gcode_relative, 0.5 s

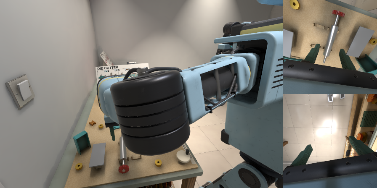R 381 -202 1145, 0 0 -100, 0 100 0, 110. L 213 565 953, 0 0 -100, 20 98 0, 58. Base. Camera -222 646 1359, 83 -34 -43, -39 -92 -3

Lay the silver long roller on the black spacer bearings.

T2 G91 G1 X-1.9 Y1.2 Z-8.1 A0.1 B0.1 C-1.5 S58.0
